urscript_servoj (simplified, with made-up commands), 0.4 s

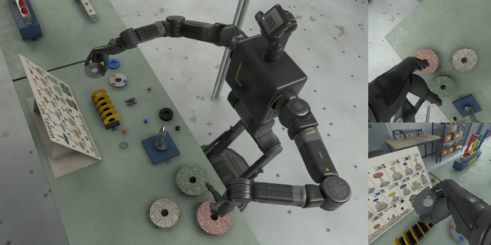R joints 41 59 -28 97 36 -70 92, 579 -436 1091, 50 31 -81, 53 -85 0, 55, tips 15 1 125, 14 98 126, 6 45 63, -10 43 56, -22 42 51. L joints 87 78 -91 110 96 -78 124, 395 318 1046, 8 -75 -66, 0 -66 75, 96, tips 15 12 123, 21 -106 124, 4 -106 125, -13 -107 122, -28 -104 102. Torso joints 392. Base. Camera 849 648 2294, -35 -45 -82, -88 47 11
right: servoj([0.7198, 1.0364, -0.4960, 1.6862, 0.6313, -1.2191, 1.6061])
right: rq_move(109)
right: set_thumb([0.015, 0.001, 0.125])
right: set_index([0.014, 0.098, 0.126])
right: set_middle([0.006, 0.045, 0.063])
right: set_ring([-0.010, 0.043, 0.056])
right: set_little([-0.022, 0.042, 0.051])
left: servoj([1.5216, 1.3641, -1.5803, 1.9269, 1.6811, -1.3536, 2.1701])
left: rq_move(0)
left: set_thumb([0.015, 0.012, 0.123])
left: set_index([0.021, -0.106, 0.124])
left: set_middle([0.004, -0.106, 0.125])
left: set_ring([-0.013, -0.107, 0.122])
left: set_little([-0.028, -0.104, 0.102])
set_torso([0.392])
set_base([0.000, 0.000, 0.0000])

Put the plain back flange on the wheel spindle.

right: servoj([0.6504, 1.1082, -0.4974, 1.8569, 0.8285, -1.1004, 1.4496])
right: rq_move(149)
right: set_thumb([0.018, 0.039, 0.121])
right: set_index([0.016, 0.063, 0.127])
right: set_ring([-0.011, 0.042, 0.056])
set_base([0.000, 0.000, 0.0002])
